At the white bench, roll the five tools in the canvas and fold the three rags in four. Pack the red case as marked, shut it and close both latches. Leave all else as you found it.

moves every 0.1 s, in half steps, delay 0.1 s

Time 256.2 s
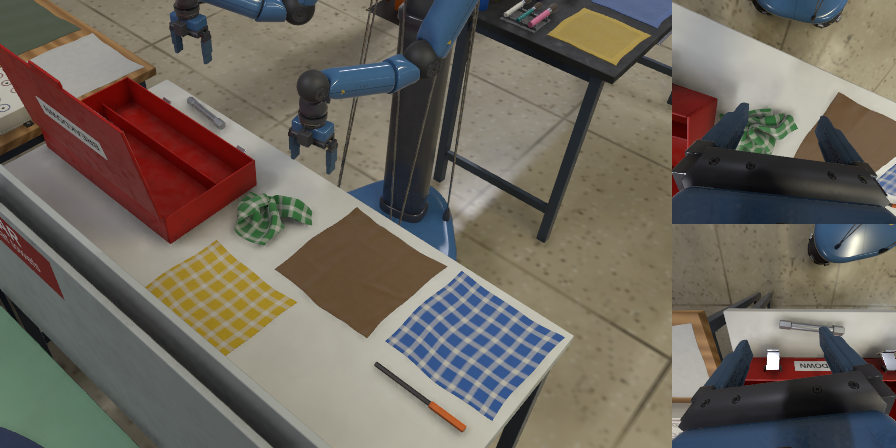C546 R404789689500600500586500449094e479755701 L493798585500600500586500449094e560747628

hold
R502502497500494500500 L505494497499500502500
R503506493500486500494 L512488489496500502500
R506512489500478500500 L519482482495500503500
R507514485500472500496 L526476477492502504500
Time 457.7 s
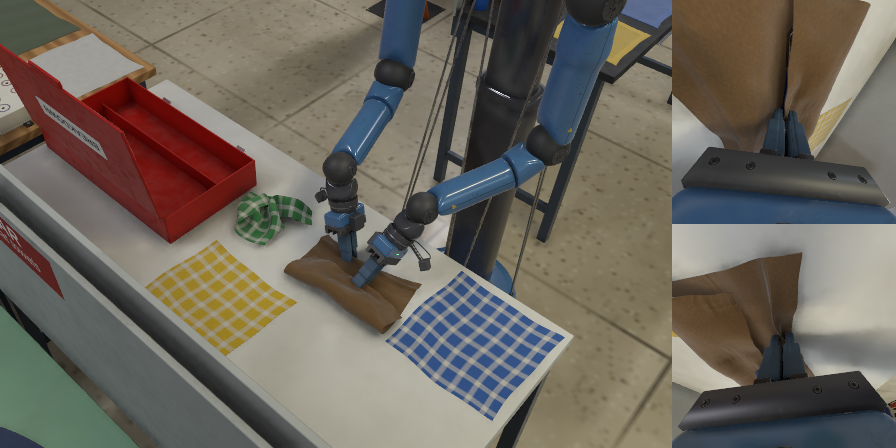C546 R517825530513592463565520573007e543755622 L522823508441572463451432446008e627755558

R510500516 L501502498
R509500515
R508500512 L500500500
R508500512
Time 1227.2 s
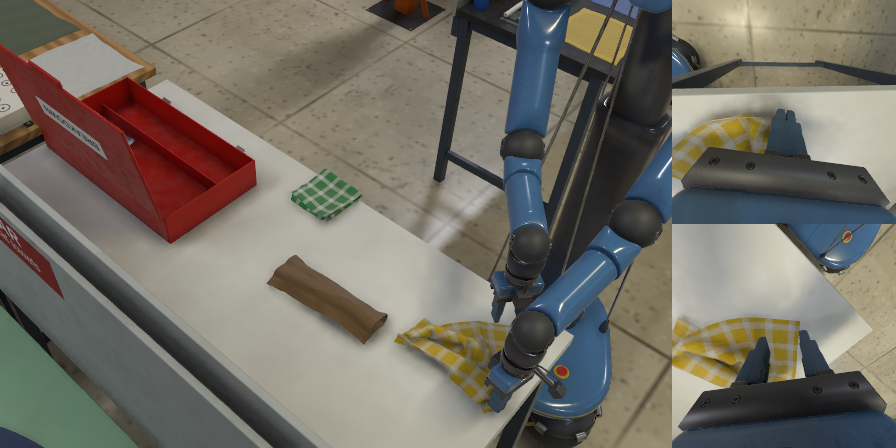C546 R603814481500600499599500514042e614761560 L591823431489599491423485438002e654749490

hold
hold
hold
R500508500500508500500
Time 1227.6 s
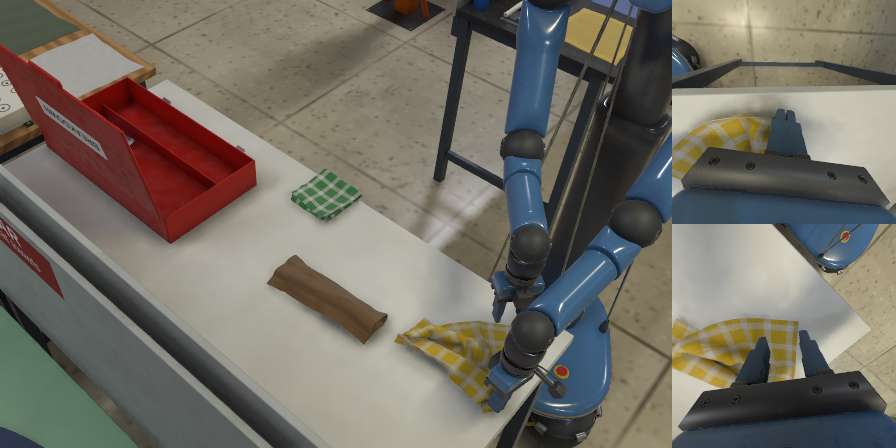C546 R603814481501600499599500514042e614761561 L591823431489599491423485438002e654749490

R499518502500514500500
R496526502502520501500
R494532501502524501500
R496532499500522500500
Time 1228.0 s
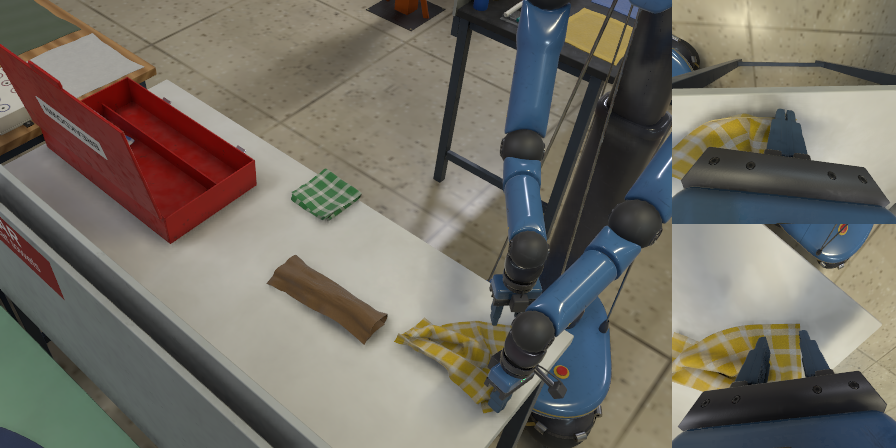C546 R602819481500600500600500502042e614761561 L591823431489599491423485438002e654749490

R496532499500518500500
R497526500500510500500
R499518502
R502510501
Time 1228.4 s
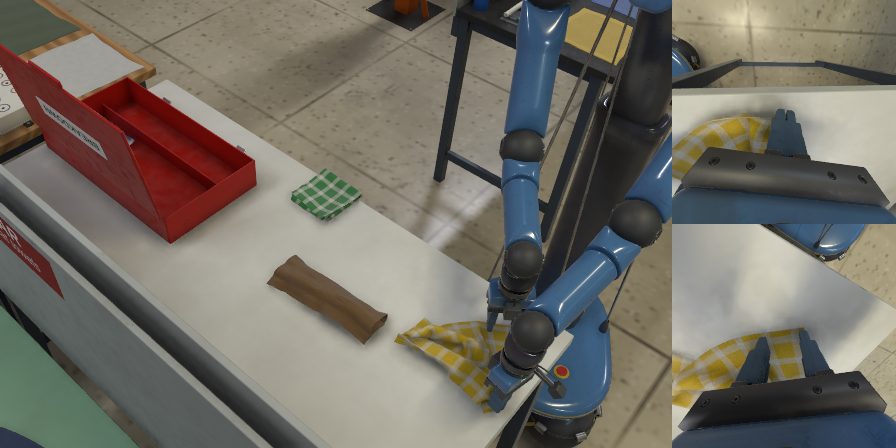C546 R601825481500600500600500491042e613761560 L591823431489599491423485438002e654749490

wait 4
R500502500
R500504500
hold
R500504500500502500492
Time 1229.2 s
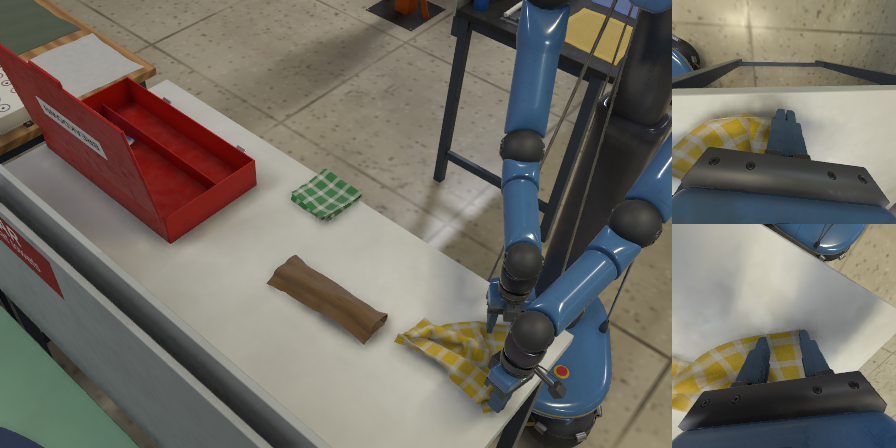C546 R601826481500600500600500491042e613761560 L591823431489599491423485438002e654749490

R500506500
R499506502500500500500
R500506503
hold
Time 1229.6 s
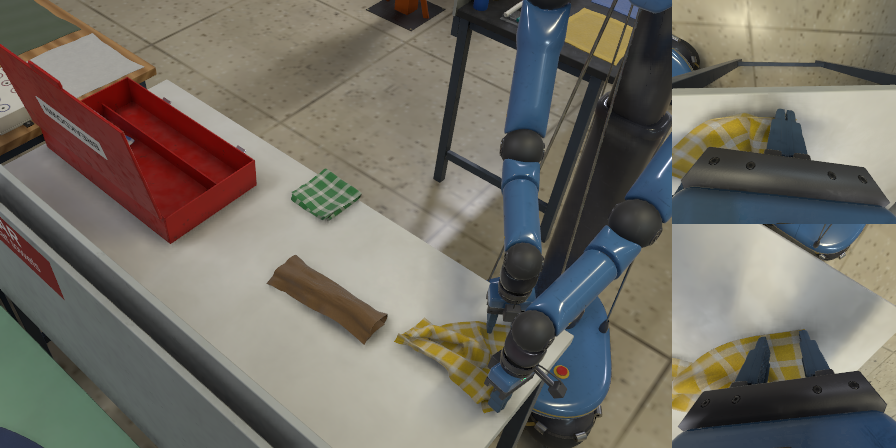C546 R601826481500600500600500490037e613761560 L591823431488599491423485438002e654749490

R502508501 L500500500
R500508503500500500496
hold
R500506503500500500493
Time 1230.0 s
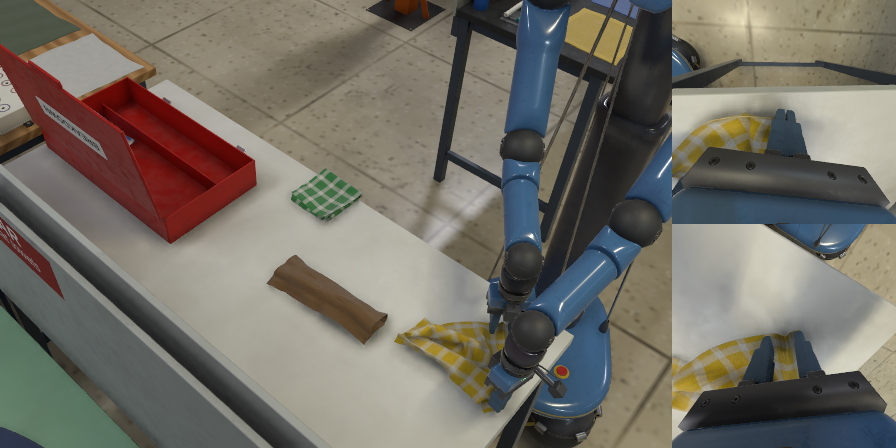C546 R601826481500600500600500490031e613761560 L591823431488599491423485438002e654749490

hold
hold
R500508503
R500508503503500500496
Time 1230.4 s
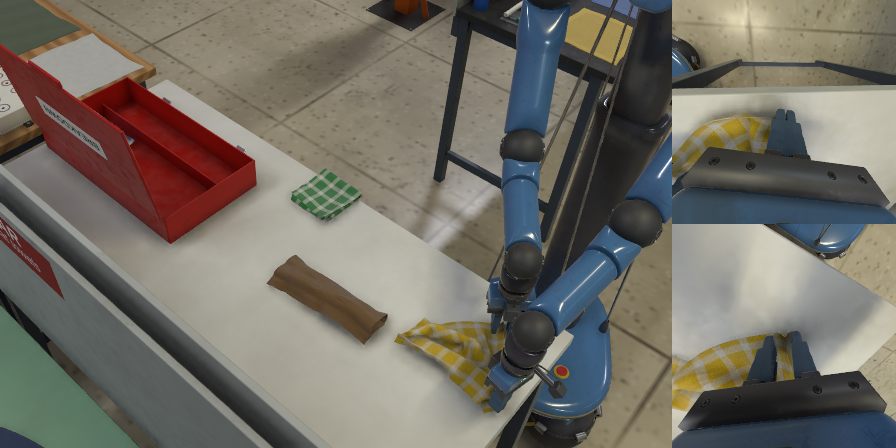C546 R601826481500600499600500490024e613761560 L591823431488599491423485438002e654749490

R500506503
R499506502500500500494
hold
R500506503500500500495
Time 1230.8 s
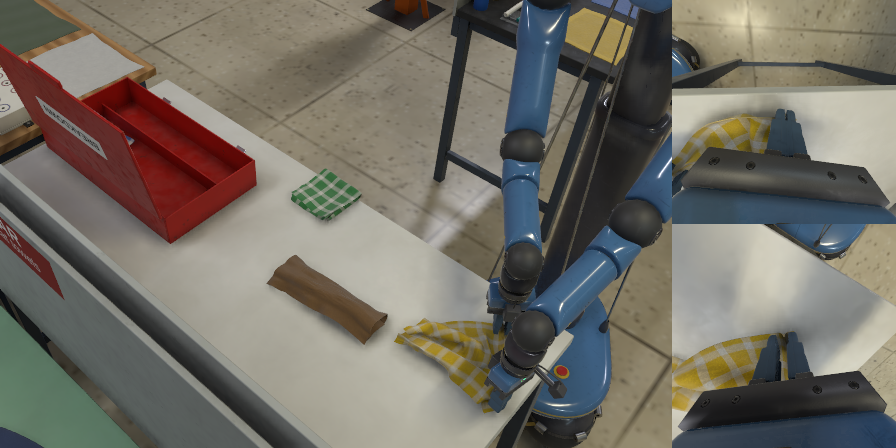C546 R601826481500600500600500490014e613761560 L591823431488599491423485438002e654749490

hold
R500506503500500500497
hold
hold
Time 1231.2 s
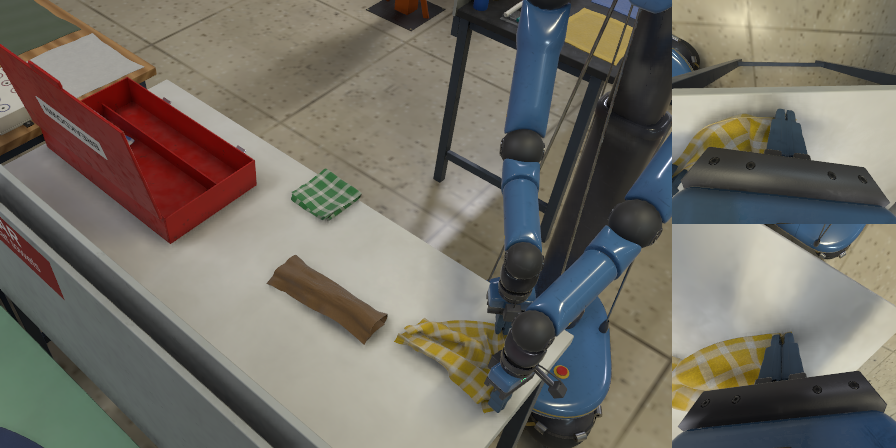C546 R602826481500600499600500490005e613761560 L591823431488599491423485438002e654749490

R500504503
hold
R499506502503500500495
hold
R500504503500500500500
hold
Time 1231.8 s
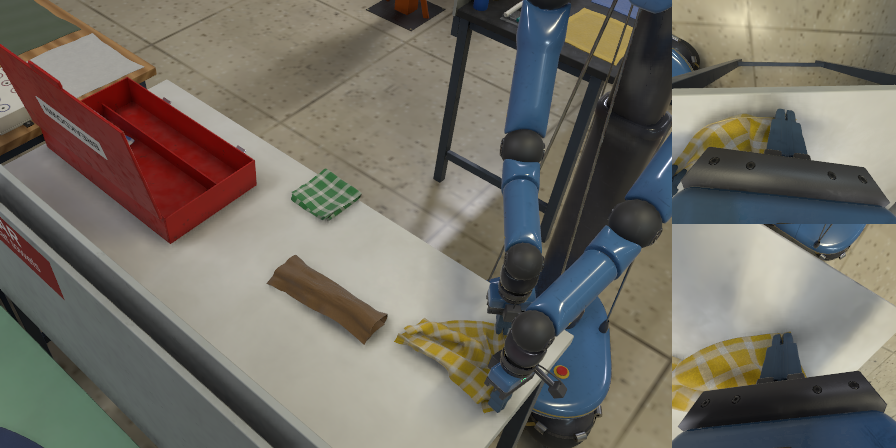C546 R601826481500600500600500490002e613761560 L591823431488599491423485438002e654749490

R499506502
hold
hold
R500502503 L500496500
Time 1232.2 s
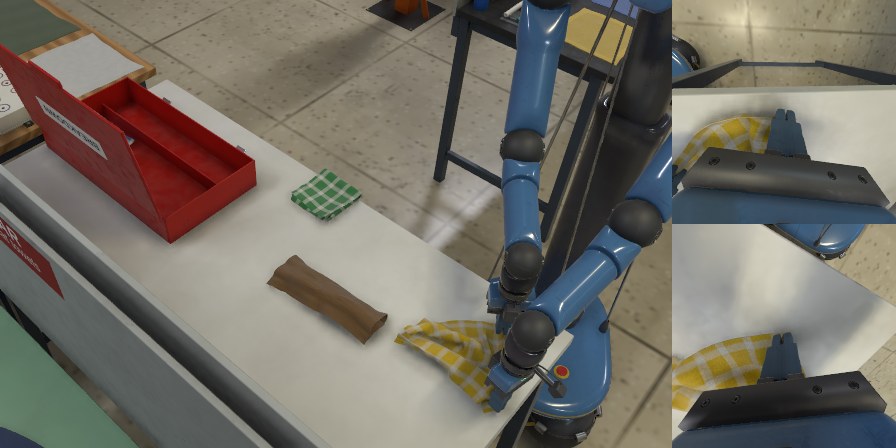C546 R601826481500600500600500490002e613761560 L591823431488599491423485438002e654749490

R500490503e500484500 L500484500e500484500
R500472500e500464500 L500468500e500464500
R500454500e500456497 L500452500e500456500
R502446501e500458500 L502446501e502460501
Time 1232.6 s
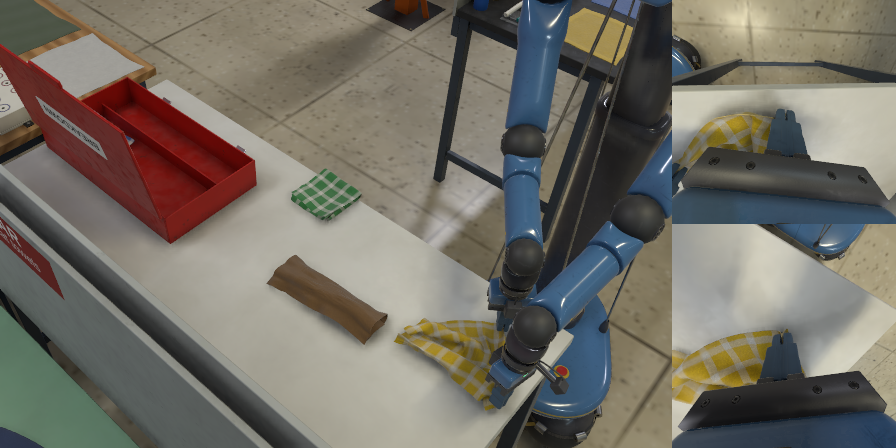C546 R601822481500600500600500490002e613757560 L591818431489599491423485438002e654745491

R502452501e500460500 L502452501e502460501
R500460500e500460500 L500460500e500460500
R500462500e500460500 L500462500e500460500
R500468500e500460500 L500470500e498458499
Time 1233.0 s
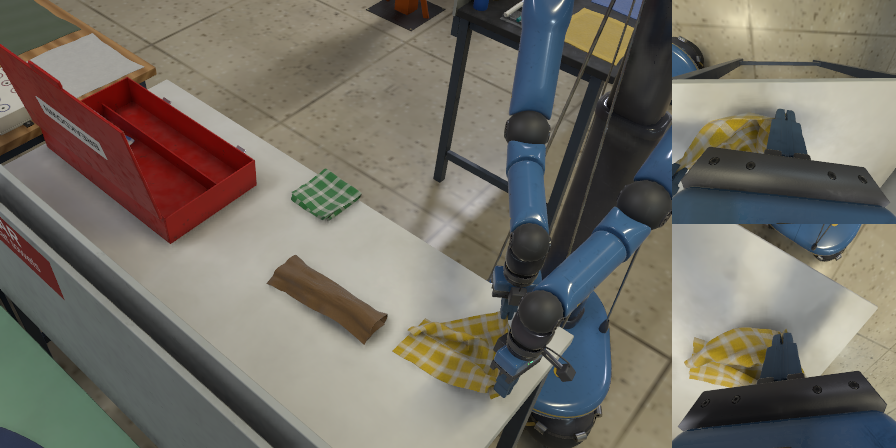C546 R602812481500600500600500490002e613748560 L591808431488599491423485438002e655737491

Re498470499 L500484500e497468498
hold
hold
R500498500 L500500500
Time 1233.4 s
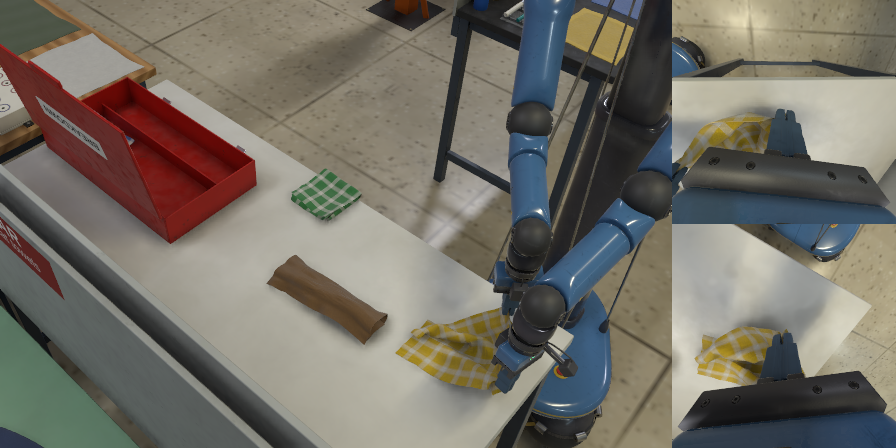C546 R602809481500600500600500490002e613742560 L591805431489599491423485438002e654730490

hold
hold
R489486504498494503500 L500488503499492502500
R477474507495488506500 L501476506499484504500
R468464508494484508500 L503468510498478509500
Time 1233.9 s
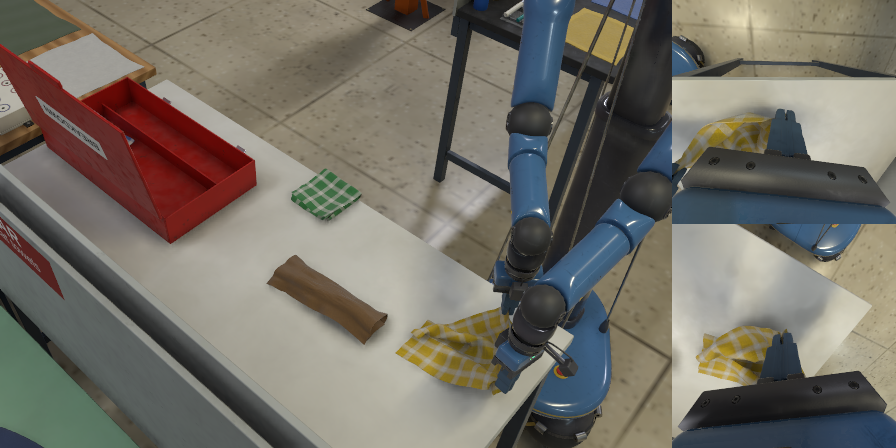C546 R601808481499600499600501492002e613743561 L591804431488599490425485436002e655731491

R461458510494480511500 L503462510498472509500
R458454510493480512500 L504460508498470509500
R460454509491480511500 L502460507498470509500
R460456509491478511500 L501462508498470509500
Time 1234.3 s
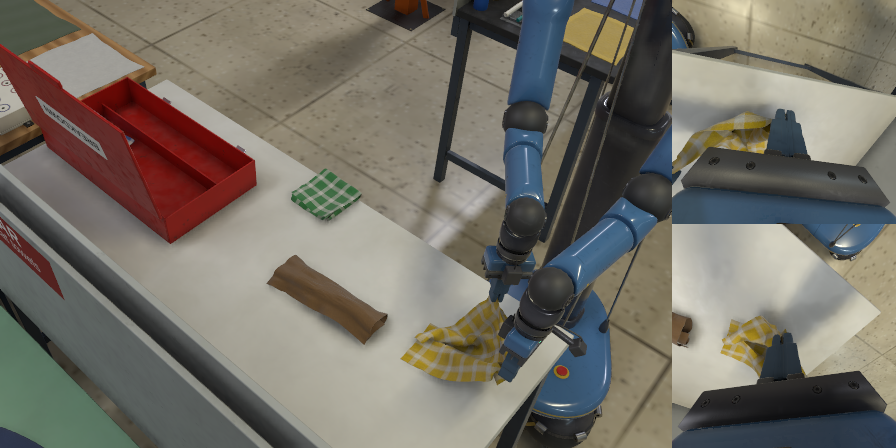C546 R592799483492599493599508506002e612745566 L591796433484598486441479422002e659736496

R460456509493478512500 L501460508498470509500
R458456510493480512500 L502460507497470510500
R458454508491480511500 L502460507498468512500
R458456498494478513500 L501460506501470511500
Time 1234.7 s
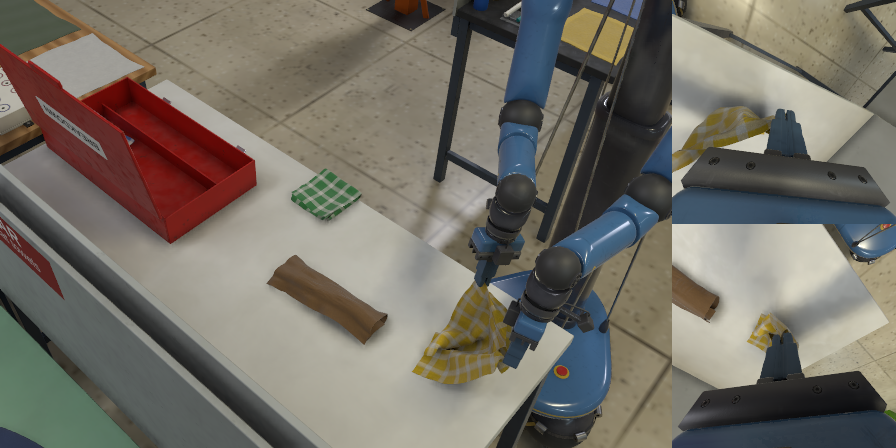C546 R583789485485598485596518521002e611747570 L592787435481596480462474411002e662740500

R459458488497478513500 L498460506503472512500
R458458482497480513500 L496460505503472512500
R457460481497480513500 L496458502503472512500
R455458482499480514500 L496456502502472514500
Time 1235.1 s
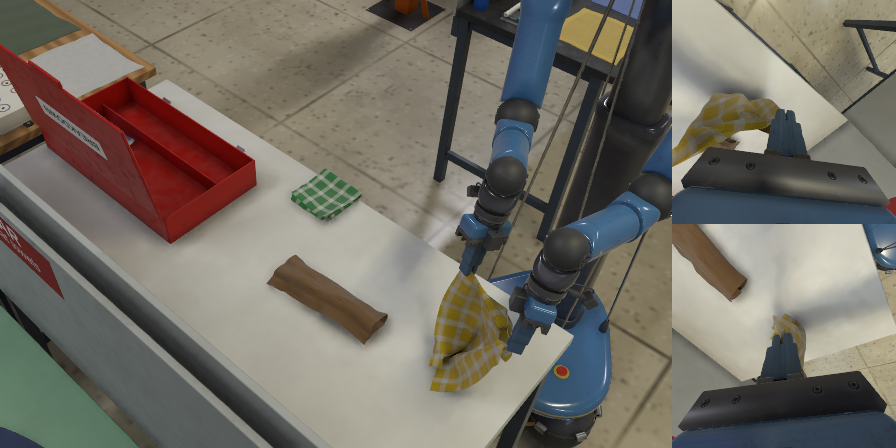C546 R574779484479595479589527536002e609746569 L591778436477594476486472405002e663741501

R457458483499480514500 L495458503502472514500
R457458483497480513500 L496458505502474514500
R457460483498478512500 L496456505502474514500
R458458482497478513500 L496458505502472514500
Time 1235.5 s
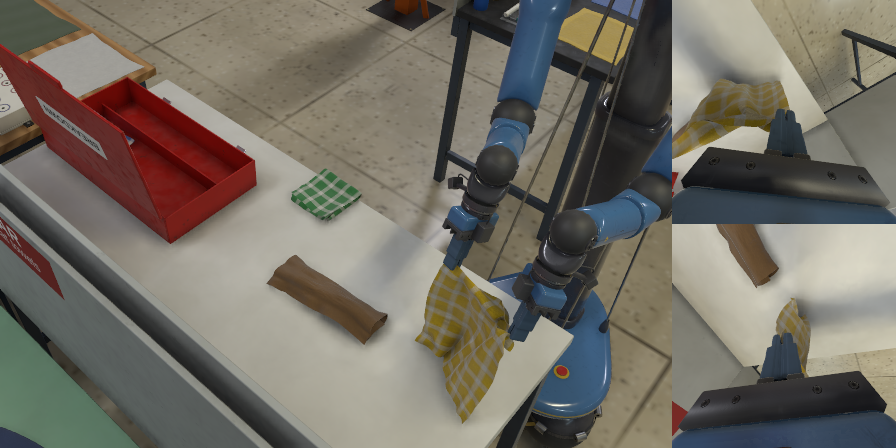C546 R564770480473593474579537549002e605744565 L590768437472592472509473404002e664741502

R458458482497480513500 L496458502503472512500
R460460483498482512500 L498462503503474512500
R463466486498482512500 L498464503503476512500
R472470488500486510500 L498470503503480510500
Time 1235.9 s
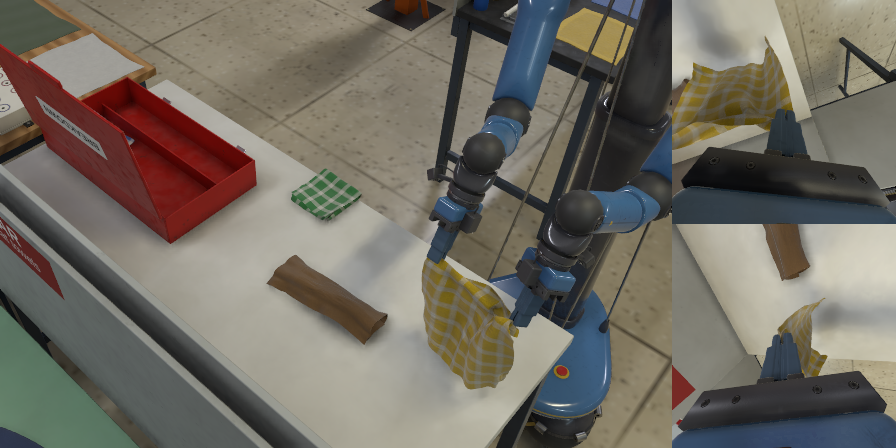C546 R554761476470590468567544560002e601741561 L589759437469589467532477408002e663741503

R479476491499490507500 L499476502501486508500
R488488496499494504500 L499486502499492504500
hold
hold
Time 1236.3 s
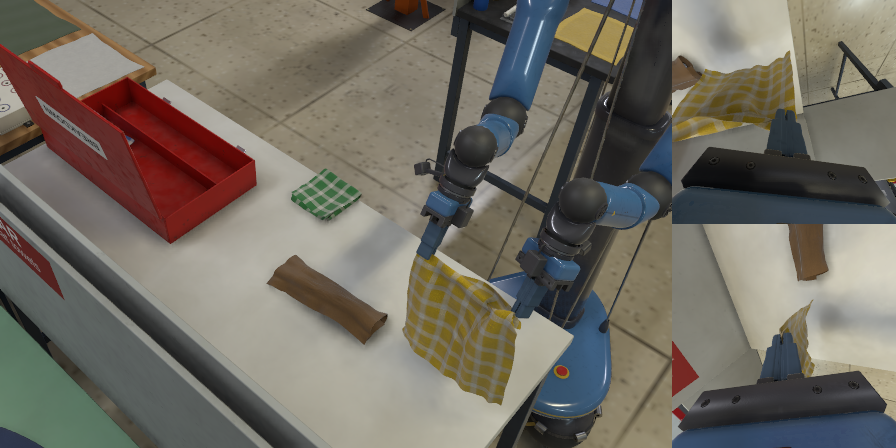C546 R549756474468588465559548565002e599739560 L589754438468588465543480412002e662741503

R502498501
hold
hold
hold
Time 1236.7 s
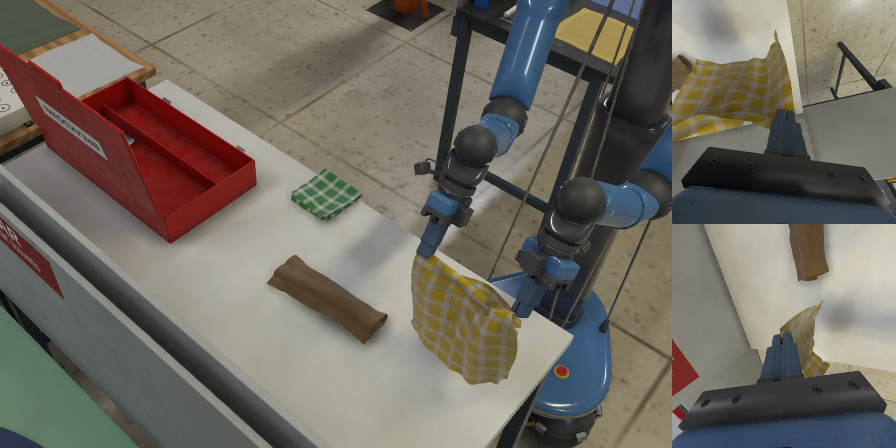C546 R549756474467588465559548565002e599739560 L589754438468588464544480412002e662741503

hold
hold
hold
hold
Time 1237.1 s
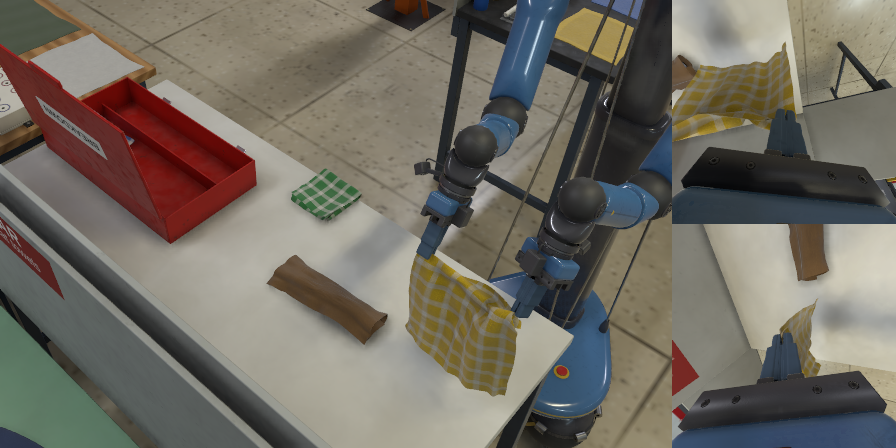C546 R550756474467588465559548565002e599739560 L589754438468588464543480412002e662741503

hold
hold
hold
hold
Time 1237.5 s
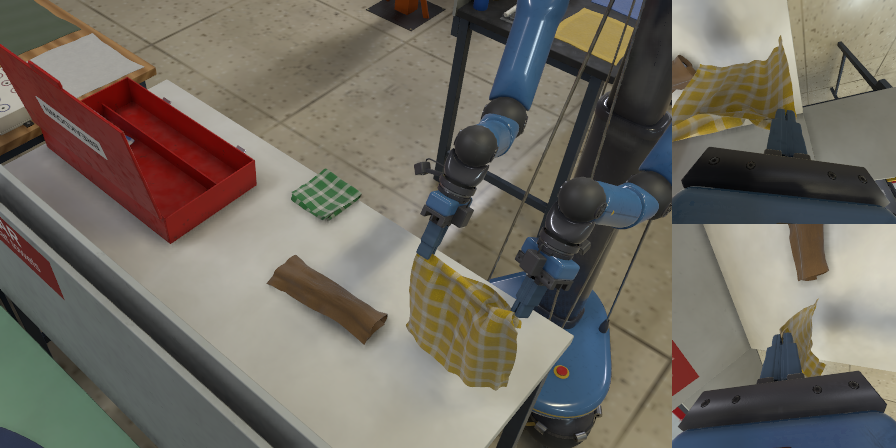C546 R550756474467588465559548565002e599739560 L589754438468588464543480412002e662741503

hold
hold
hold
hold
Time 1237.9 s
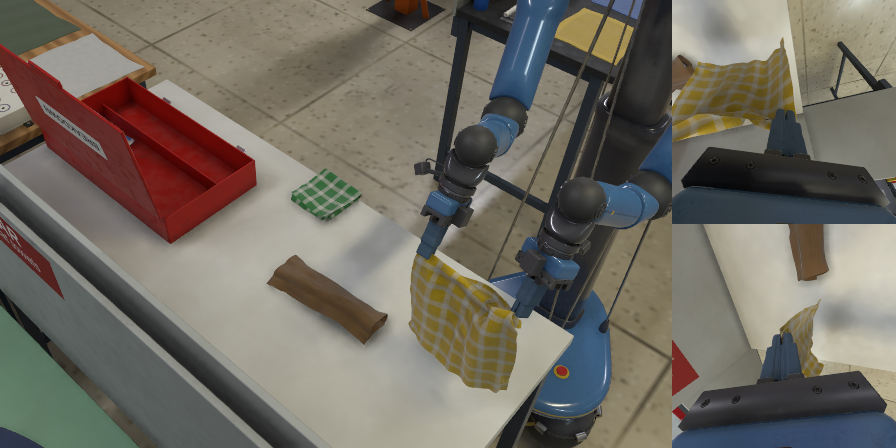C546 R550756474467588465559548565002e599739560 L589754438468588464543480412002e662741503

hold
hold
R500500500 L504498498502498501500
R499502502 L507498495503496502500
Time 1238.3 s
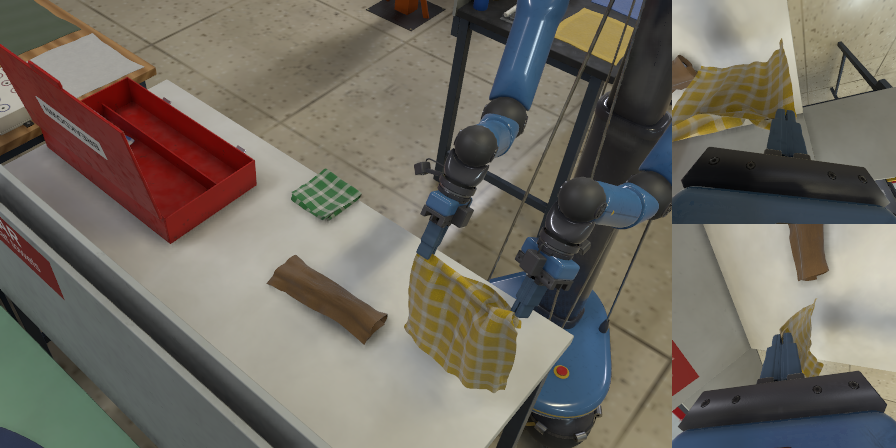C546 R550756474467588465559548565002e599739560 L589754438468588464543480412002e662741503

R498502503 L508498493502494504500
R498502503 L508496493502492504500
R498502503 L508496493503492502500
L508496493503492502500
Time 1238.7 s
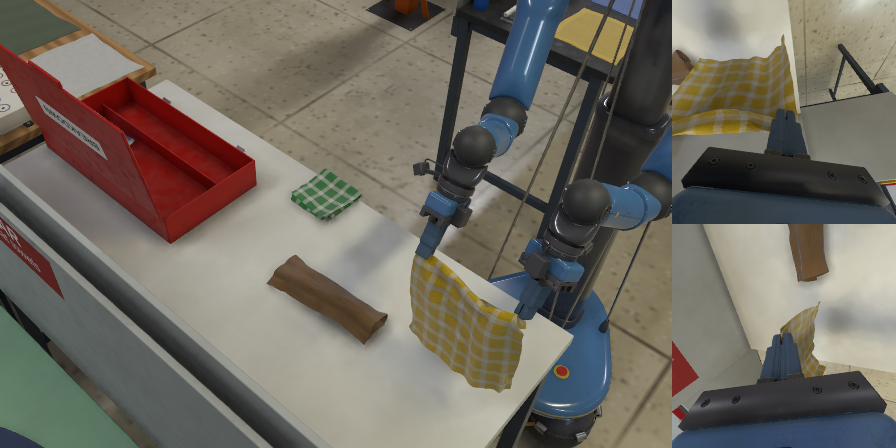C546 R549757474467588465559548565002e599740560 L590754437468588465548483414002e663741502

R499502502498500499500 L507498495503494502500
R498502503 L507498495502494501500
R496502505 L508496493500492503500
R500500500 L500498500500500500500
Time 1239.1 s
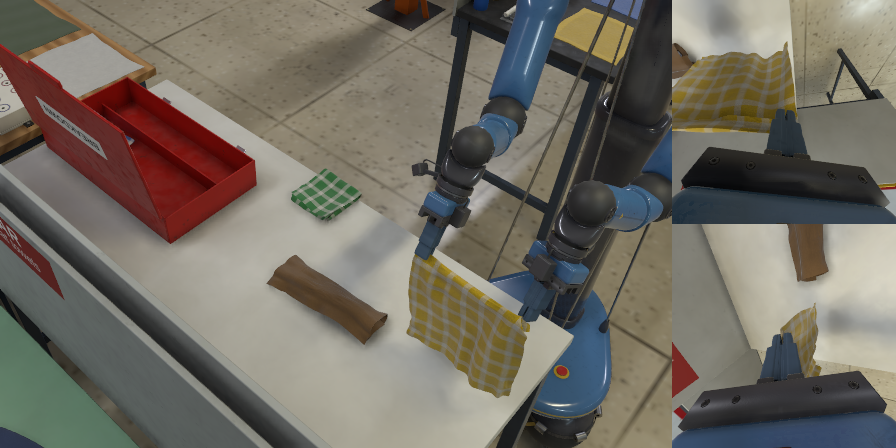C546 R549757474468588464559548565002e599740561 L592754435468588465552485416002e663741502

R502498501 L498502503498502499500
hold
hold
hold
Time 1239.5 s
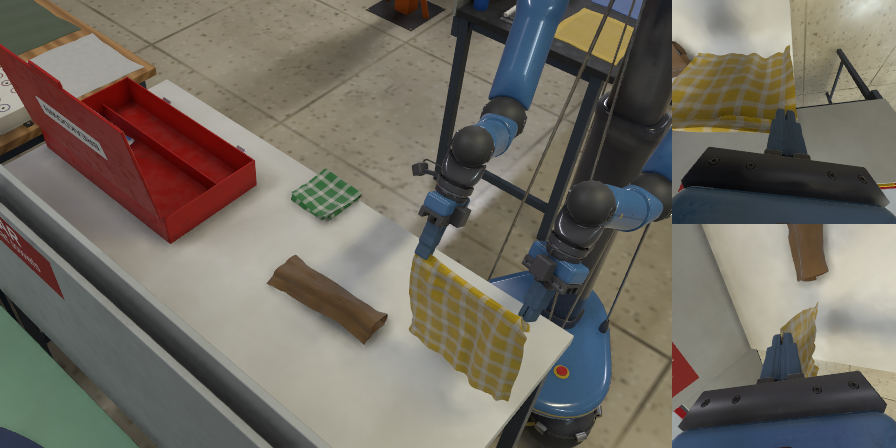C546 R549757474468588464559548565002e599740561 L592754435468588464553485416002e663741502

hold
hold
hold
hold
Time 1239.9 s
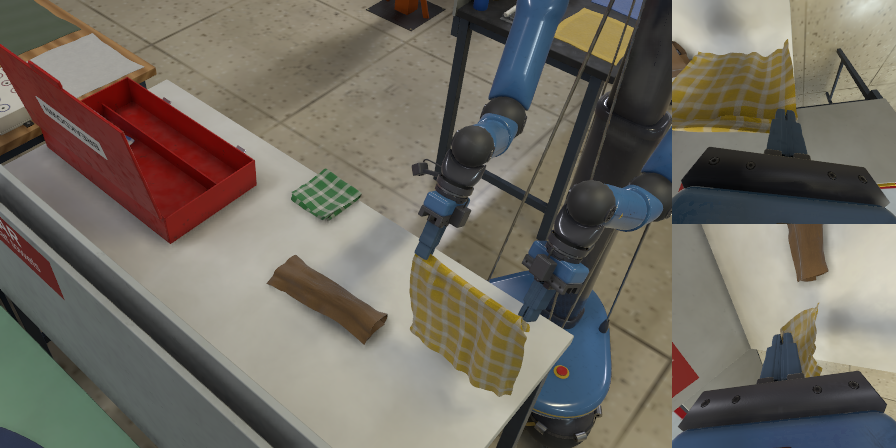C546 R549757474468588464559548565002e599740561 L592754435468588464553485416002e663741502

hold
hold
hold
hold
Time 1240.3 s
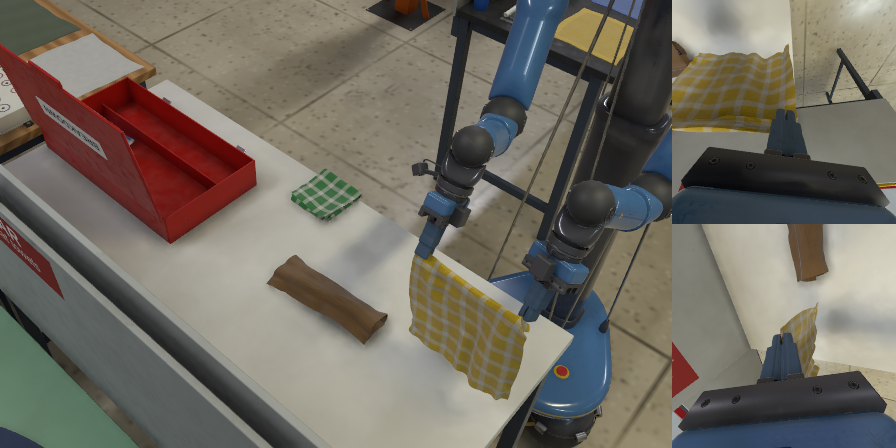C546 R549757474468588464559548565002e599740561 L592754435468588464553485416002e663741502

hold
hold
hold
hold
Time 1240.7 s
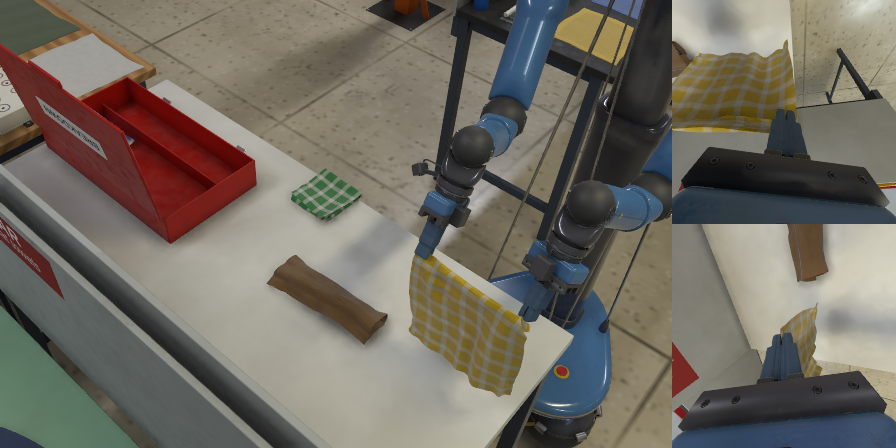C546 R549757474468588464559548565002e599740561 L592754435468588464553485416002e663741502

hold
hold
hold
hold
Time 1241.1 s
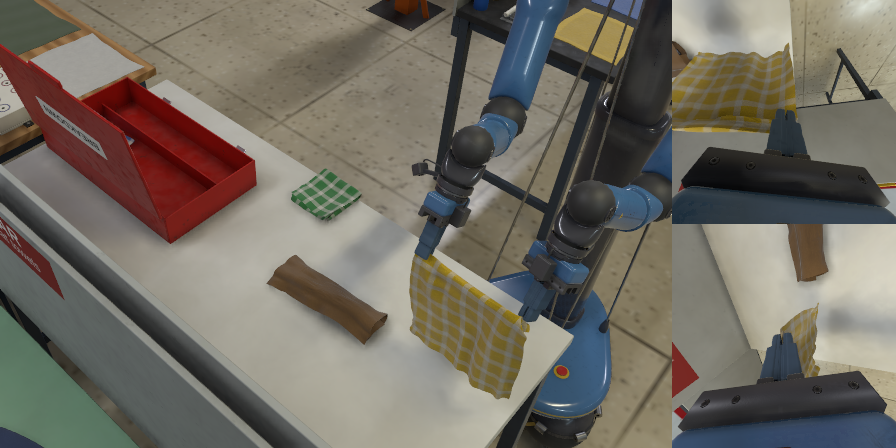C546 R549757474468588464559548565002e599740561 L592754435468588464553485416002e663741502

R492504491 L493504492502496501500
R482510481 L484510482503494502500
R474514472 L476516473503494502500
R469520468502498501500 L469520468502494501500
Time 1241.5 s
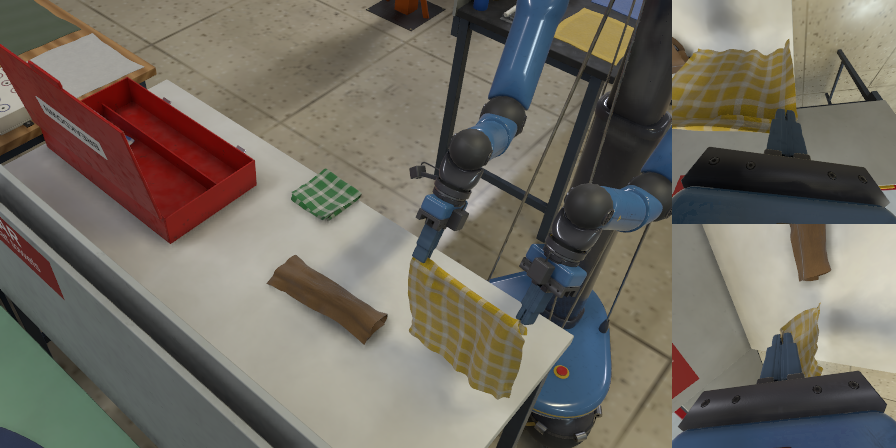C546 R547758472468588464559548565002e598739559 L590755434468588465554487417002e662740501

R469520465 L466520465500492503500
R472520468 L471522469502492504500
R481526479 L481528479
R492532491 L492534491502496501500
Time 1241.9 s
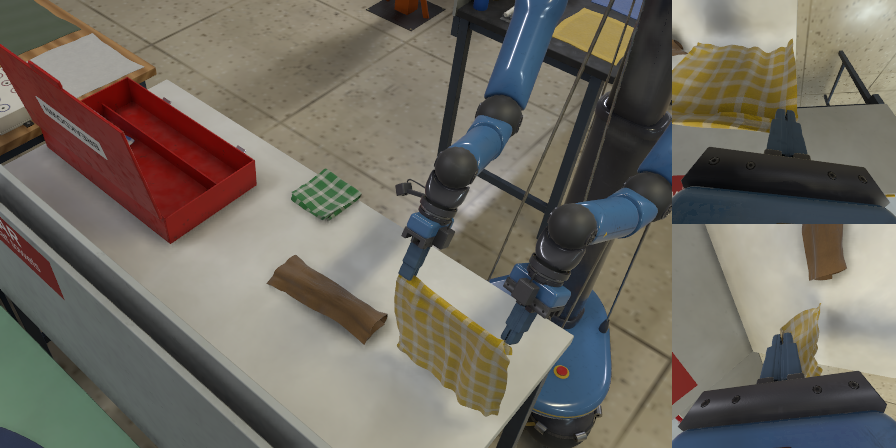C546 R540763465468588465559547566002e594734554 L583760426468588465559489420002e658736497

R508532509500500500500 L508532509
R521528525503500500500 L524528524501500498500
R531524535504500498500 L532522533502500497500
R534520537505500497500 L534520537504500495500
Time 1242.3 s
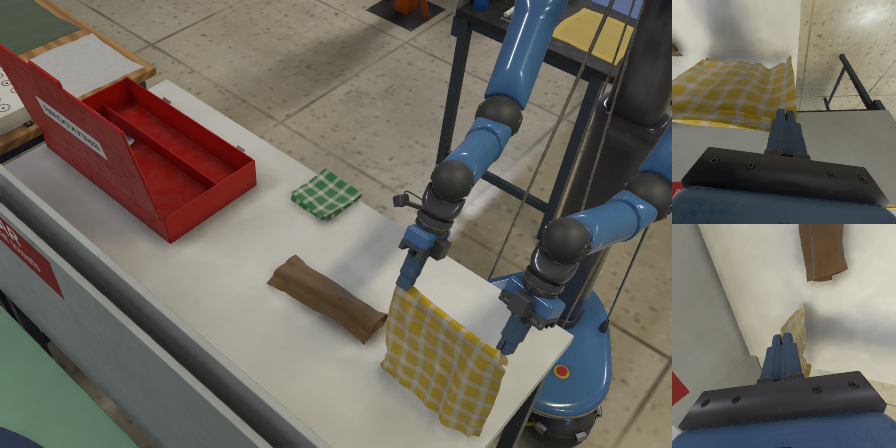C546 R541770466468588465559547566002e595736556 L584767427468588465560490420002e660738498

R533522536504500495500 L533522536504500495500
R529526534504500495500 L531526532507498495500
R529530531505500497500 L529530531507498495500
R529532531507500495500 L529532531504500495500
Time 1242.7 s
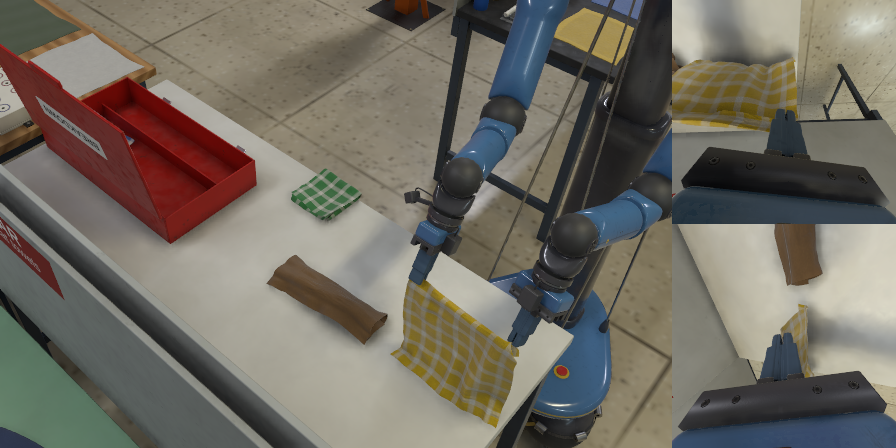C546 R548775474471590468560543567002e599741563 L591772435471590469560491420002e665743504

R528532532507500495500 L529532531504500495500
R528530532505500497500 L528532532505500497500
R528532532505500497500 L528532532505500497500
R528532532505500497500 L529532531504500495500
